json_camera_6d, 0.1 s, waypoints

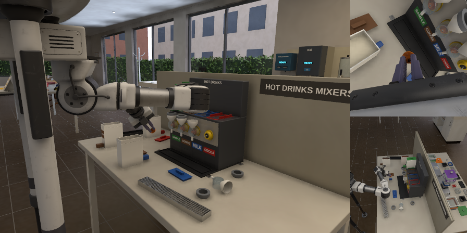R -118 61 1165, 42 62 66, 81 -58 4, 11. Base. Camera 1246, 0 -98 -21
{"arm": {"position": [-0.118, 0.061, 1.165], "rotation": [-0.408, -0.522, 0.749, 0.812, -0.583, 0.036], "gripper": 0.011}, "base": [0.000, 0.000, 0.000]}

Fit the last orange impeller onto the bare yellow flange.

{"arm": {"position": [-0.057, 0.072, 1.148], "rotation": [-0.423, -0.595, 0.683, 0.735, -0.666, -0.126], "gripper": 0.000}, "base": [0.000, 0.000, 0.000]}
